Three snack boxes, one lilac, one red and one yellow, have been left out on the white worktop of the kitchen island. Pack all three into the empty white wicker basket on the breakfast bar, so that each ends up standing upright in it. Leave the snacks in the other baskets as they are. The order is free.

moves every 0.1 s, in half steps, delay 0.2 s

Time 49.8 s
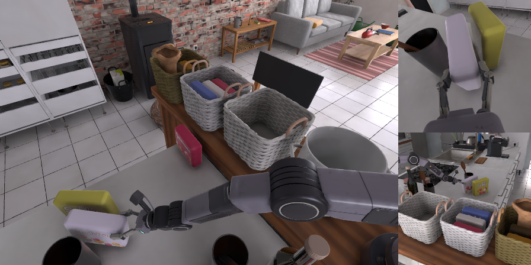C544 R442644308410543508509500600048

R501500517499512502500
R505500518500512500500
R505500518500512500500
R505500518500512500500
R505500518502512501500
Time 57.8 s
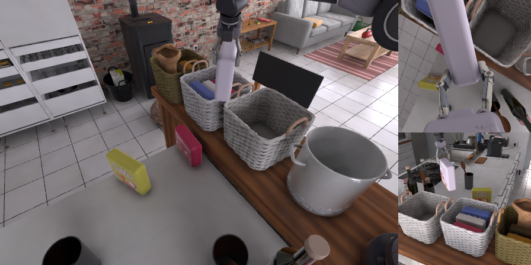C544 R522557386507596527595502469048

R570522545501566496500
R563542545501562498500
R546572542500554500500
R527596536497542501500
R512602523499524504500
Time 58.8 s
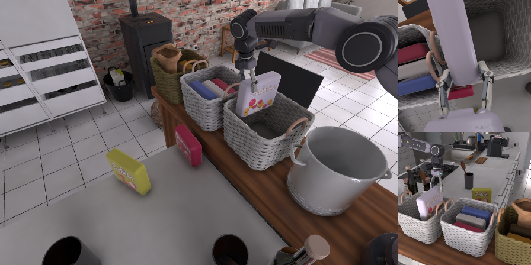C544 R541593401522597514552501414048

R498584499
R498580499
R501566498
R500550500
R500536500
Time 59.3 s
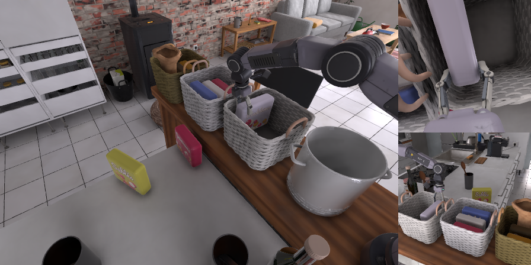C544 R541616401522597514552501414048

R500526500
R500514500501500498500
hold
hold
R500500500
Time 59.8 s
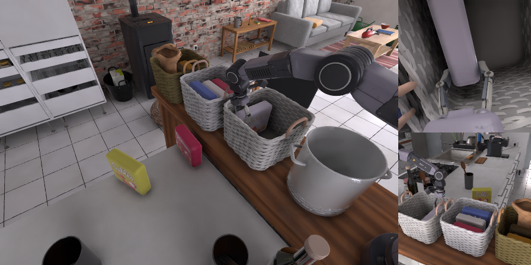C544 R541621401522596514552501414048

hold
hold
hold
hold
hold
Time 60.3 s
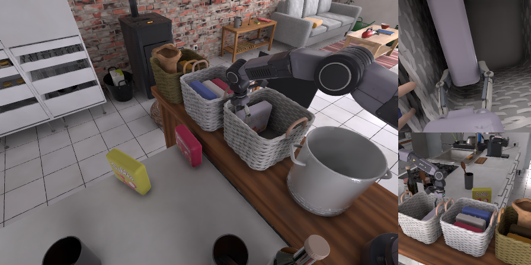C544 R541621402522596514552501414048

hold
hold
R500500500500500500510
R500500500500500500508
hold
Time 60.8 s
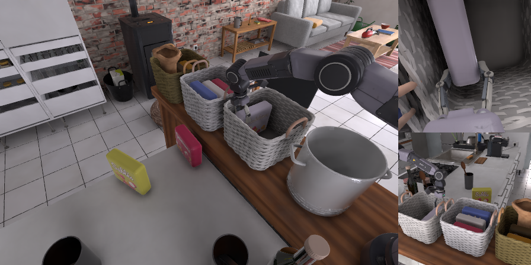C544 R541621401522596514552501414049

hold
R500496500
R500480500
R500458500
R500432500
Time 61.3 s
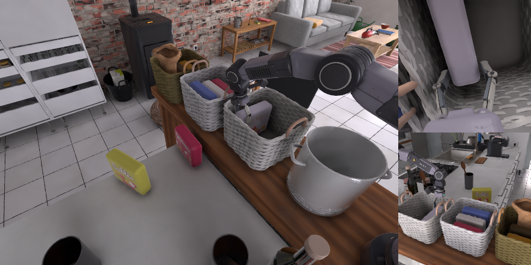C544 R541619402522596514552501414056

R500412500
R500400500
R494400500500496500528
R471410499504482501500
R444430499510464503500
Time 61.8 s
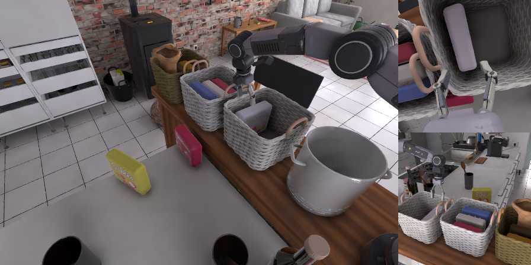C544 R540596402522596515553501415056

R421468496515448505500
R411506495518440503500
R410530493521438500500
R411544489520438498500
R416556482518438495500
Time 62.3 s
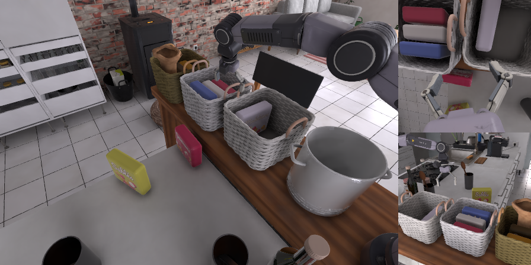C544 R520590400507593536586512450084

R422566480518438495500
R432580477517438493500
R443592474516438488500
R456602472513438485500
R467608473511442487500
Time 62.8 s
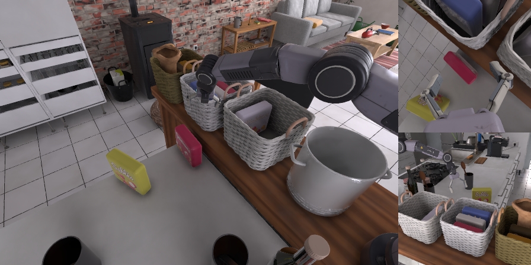C544 R499610394488586550599509510084

R476606478510450488500
R484594484509458490500
R490572493508472496500
R492546498504484499500
R496522501
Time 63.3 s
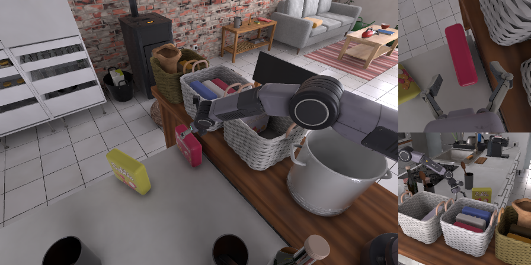C544 R493636389475583550586496551084

hold
R502500501500500500500
hold
hold
R493512508503502505500
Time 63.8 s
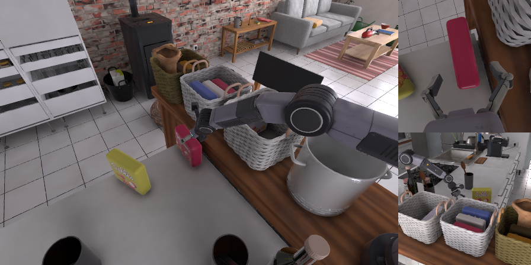C544 R493639389473583549584495554084

R488524517506502508500
R485528520508502509500
R483528520508502509500
R486526519506502508500
R488522517506502508500
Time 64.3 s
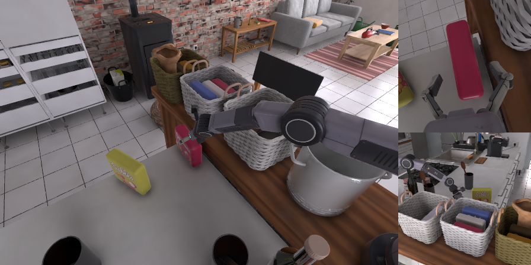C544 R490644393469578554585498552084

R491516514
R493512510503500503500
hold
hold
hold
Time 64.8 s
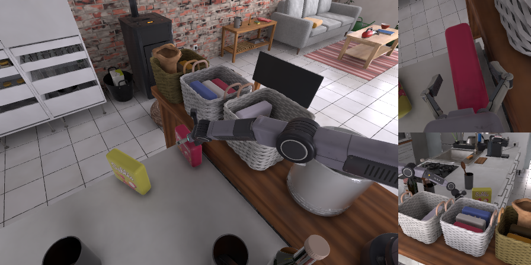C544 R487648396466575557586500551084

R500500500500500500460
R500500500500500500460
R500500500500500500460
R500502500500500500460
R500500500500500500464
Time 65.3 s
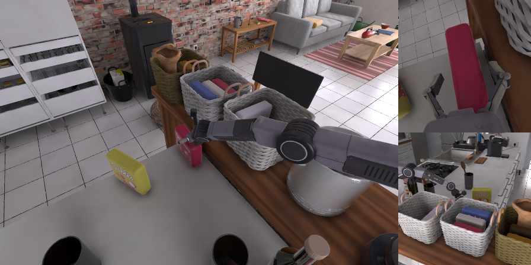C544 R487648396466575557586500551073

R500500500
hold
hold
hold
hold
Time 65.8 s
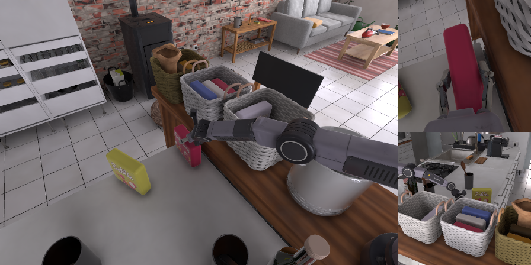C544 R487648396466575557586500551049

hold
R503502497495500496500
R507502492487500494500
R512502481480500490500
R515502471477500486500
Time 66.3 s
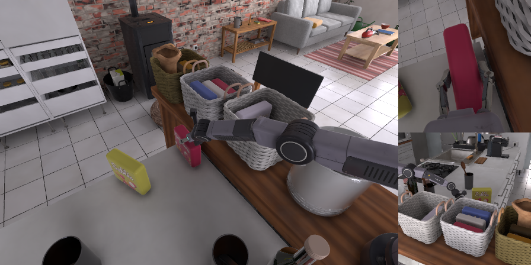C544 R488648396467578554586500551049

R519502466476500484500
R520502462474500483500
R521502459474500483500
R524502457474500483500
R525502455474500483500
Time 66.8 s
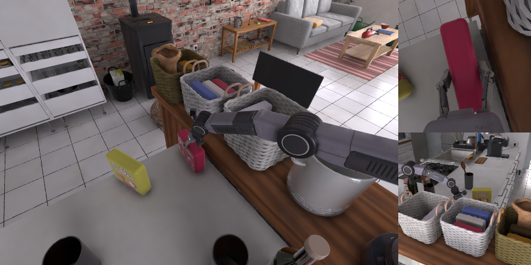C544 R492648387478591535586501551049

R525502455474500483500
R522502463479500487500
R517498472484500491500
R504478480489500494500
R490452486
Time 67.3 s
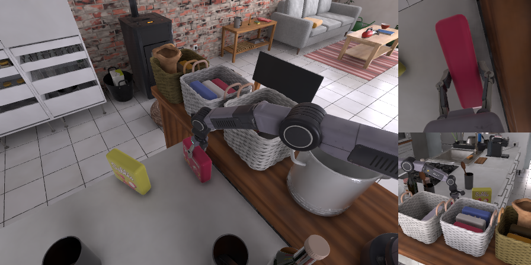C544 R498648377490598517586500551049

R479424487
R476410484
R479420487
R484442491
R491470495
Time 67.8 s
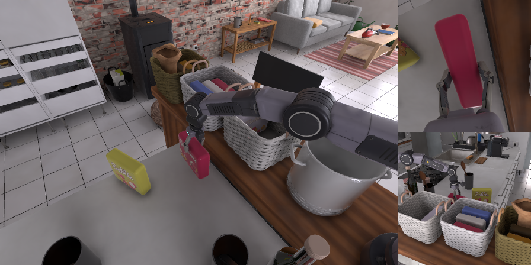C544 R493629373491599514586501551048

hold
hold
hold
R503478503500504500500
R508452507503510499500
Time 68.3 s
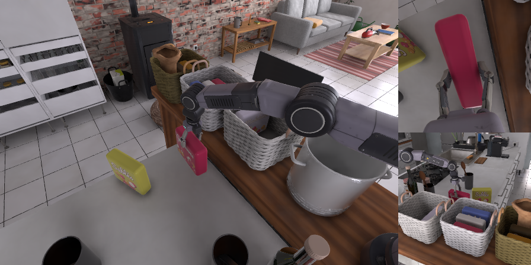C544 R492626372491599514586501551048

R517424512503516499500
R523402514502520501500
R531388514501526503500
R541382511501530503500
R551384510502532501500
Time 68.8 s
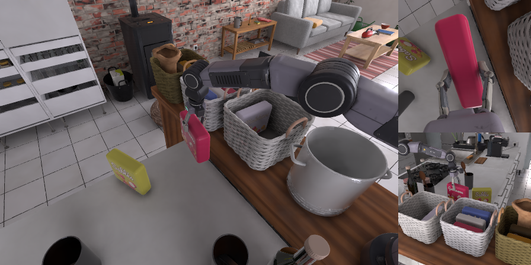C544 R497604375493598517593500536048

R562390511502536501500
R574400513501540503500
R586410514499544502500
R600426515498550499500
R611442514499556497500
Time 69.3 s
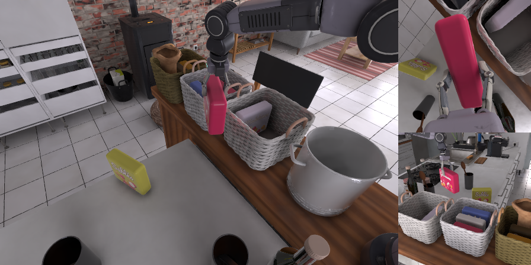C544 R516575378498598520600502501048

R617458509499560497500
R622470507499564497500
R623488501499566497500
R619508495500566500500
R607540494500564500500
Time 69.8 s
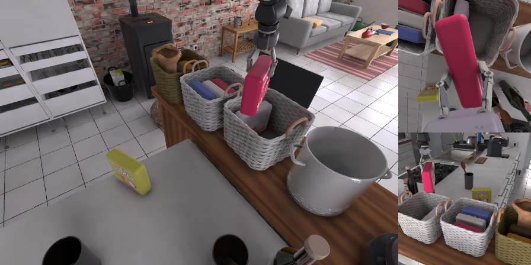C544 R549564381510598516583500445048

R591568491500558500500
R561586492500538500500
R531594495500520500500
R511594497
R504590499
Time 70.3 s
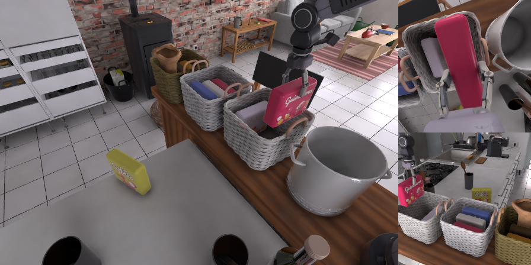C544 R569584379516598510552500414048

R500590500500500500500
R500590500
R500586500
R500582500
R500570500
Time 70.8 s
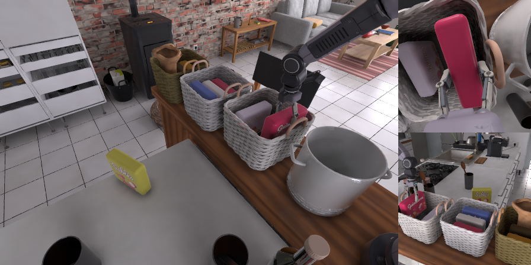C544 R570609379516598510551500414048

R500556500
R500540500
R500528500
R500514500
hold
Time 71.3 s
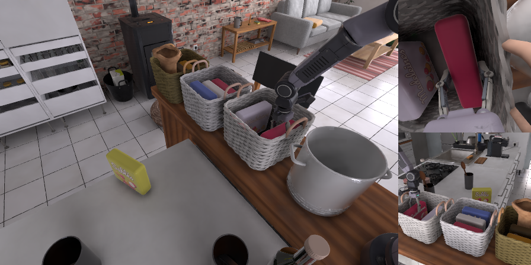C544 R570624379516598510551500414048

hold
R500502500
R500504500500500500510
R500504500500500500508
R500504500
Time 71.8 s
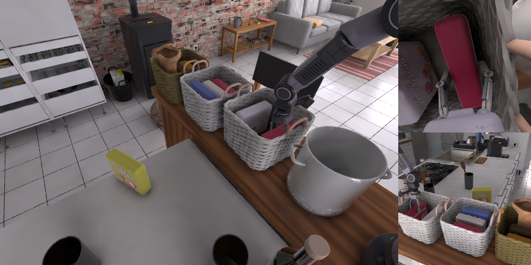C544 R570624379516598510551500414049

hold
R500496500
R500478500
R500456500
R500432500
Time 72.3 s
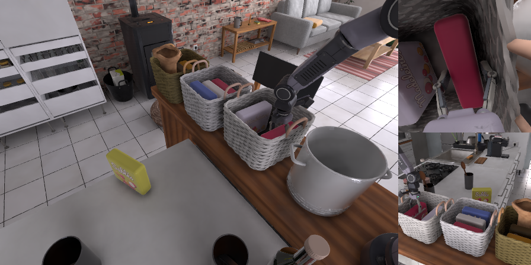C544 R570623379516598510551501414056

R500410500
R500398500
R496396501
R482396503501492503500
R463400505502480507529
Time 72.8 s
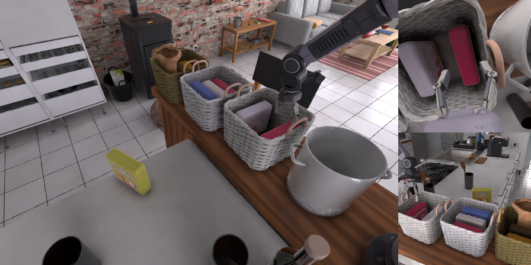C544 R570598379516598510551501414056

R428426509504464514500
R396458509509450519500
R381486511514444521500
R376504509517442520500
R375518505519444519500
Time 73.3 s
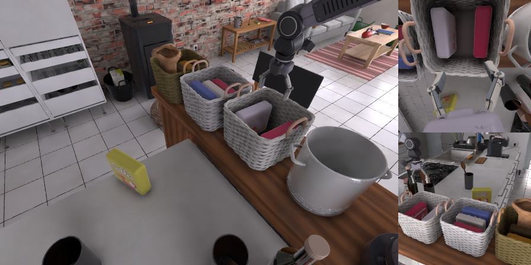C544 R548581381497598520578515439079

R376524501521446519500
R378530495524446518500
R379534491526448517500
R378536487528450517500
R380538481531452516500
